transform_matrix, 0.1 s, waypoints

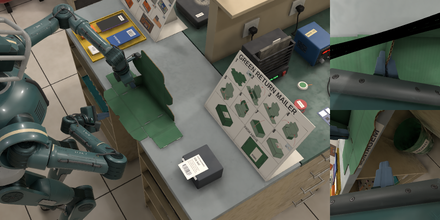R 368 21 819, 77 34 -54, -15 -73 -67, 0. L 522 92 877, 28 -1 -96, -1 -100 1, 2. Base. Camera 247 -1022 2278, 21 54 -82, 93 -38 -1
right matrix: 0.622 -0.147 0.769 0.368 -0.592 -0.732 0.339 0.021 0.513 -0.666 -0.542 0.819; gripper: 0.000
left matrix: 0.959 -0.012 0.284 0.522 -0.010 -1.000 -0.009 0.092 0.284 0.006 -0.959 0.877; gripper: 0.002
base: 0.000 0.000 0.000

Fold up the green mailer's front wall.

right matrix: 0.623 -0.146 0.768 0.386 -0.590 -0.733 0.339 0.021 0.514 -0.664 -0.543 0.817
left matrix: 0.966 -0.013 0.260 0.524 -0.013 -1.000 -0.001 0.094 0.260 -0.002 -0.966 0.865; gripper: 0.000
